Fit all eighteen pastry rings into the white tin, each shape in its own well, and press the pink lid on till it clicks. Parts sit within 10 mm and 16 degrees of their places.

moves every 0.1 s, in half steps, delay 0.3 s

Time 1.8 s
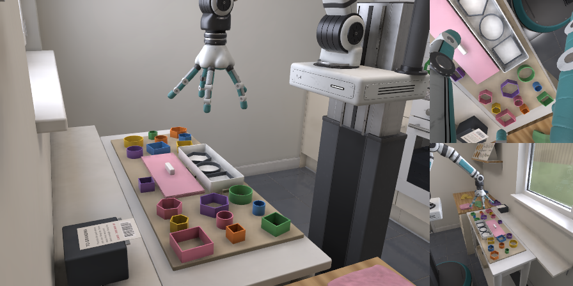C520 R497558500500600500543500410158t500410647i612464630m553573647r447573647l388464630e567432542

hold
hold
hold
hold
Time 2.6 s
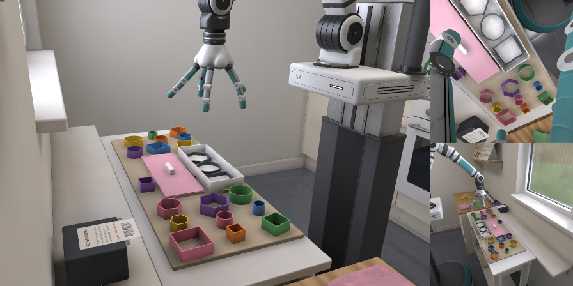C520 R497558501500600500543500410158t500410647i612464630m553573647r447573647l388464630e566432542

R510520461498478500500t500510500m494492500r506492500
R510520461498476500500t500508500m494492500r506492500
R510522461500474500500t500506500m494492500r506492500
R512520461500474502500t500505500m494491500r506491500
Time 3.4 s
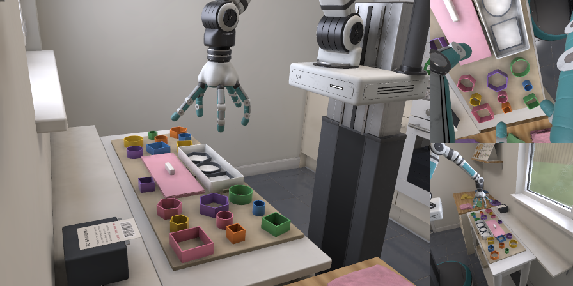C520 R501567484500600501569501427123t500428647i612464630m540556647r460556647l388463630e561437531

R510520461498470500500t500508500m493491500r507491500
R510520461498470500500t500508500m493491500r507491500
R512520461498468500500t500508500m493490500r507490500
R510520461500468500500t500509500m493490500r507490500
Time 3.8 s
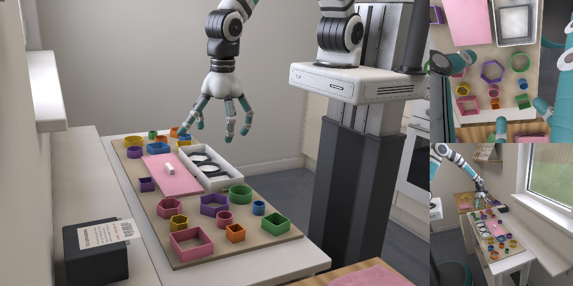C520 R502571476500600501581501442103t500436647i612464630m534546647r466546647l388463630e559441525

R510522461500468500500t500510500m493490500r507490500
R510520461498468500500t500510500m496495500r504495500
R512520461498470500500t500511499m496495499r504495499
R510520461498470502500t500511499
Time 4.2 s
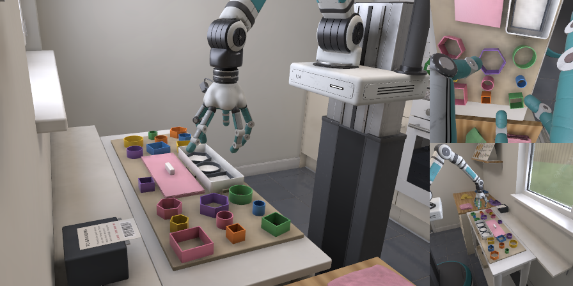C520 R505577465500600501594500466074t500448647i612464630m524534647r476534647l388463630e557445519

R510520461498470502500t500511500
R512522461500470500500t500501500i500501500m499498500r501498500l500501500
R510522461500470500500t500499500i501500499m500499500r500499500l499500499
R510522463498470500500t500502500
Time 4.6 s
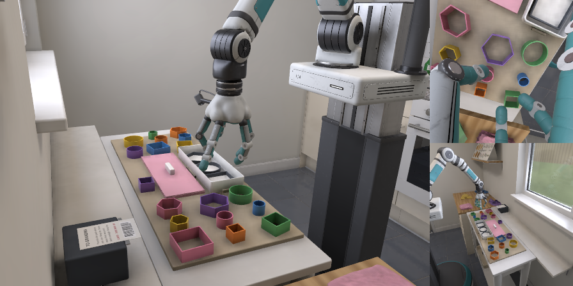C520 R506582456500600500599500489054t500461646i612463630m519527647r481527647l388463630e556450513

R510522465498472500500i502499498m499499500r501499500l498499498
R510524463500472500500i500500499l500500499
R510526463500474500500i502499498m500501500r500501500l498499498
R510528465498476500500i503499497m500501500r500501500l497499497
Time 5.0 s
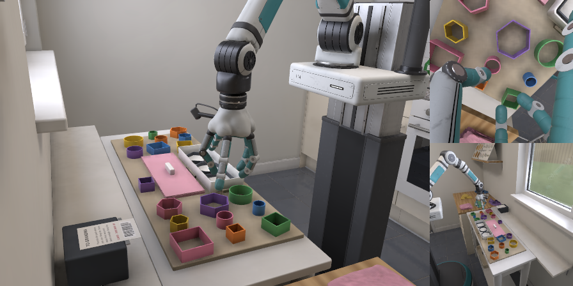C520 R508587448500600501600500509050t500464646i610464632m519525646r481525646l390464632e555455507

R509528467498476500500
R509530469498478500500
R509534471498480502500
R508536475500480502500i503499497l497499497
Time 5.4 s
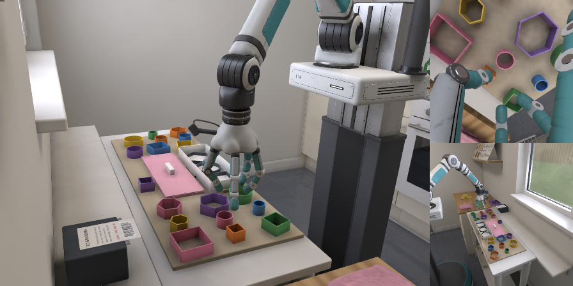C520 R510593439500600500595500531047t500468647i610464632m518525646r482525646l390464632e554462501

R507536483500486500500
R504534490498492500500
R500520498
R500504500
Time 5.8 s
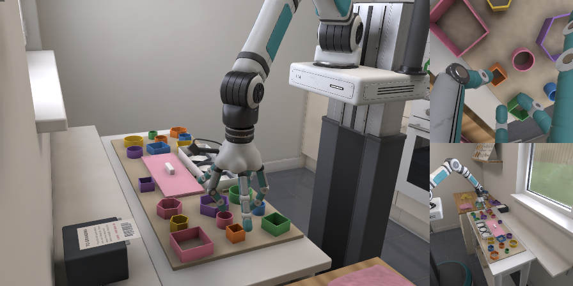C520 R512601432500600500589500546047t500468647i611464631m518526646r482526646l389464631e554470495

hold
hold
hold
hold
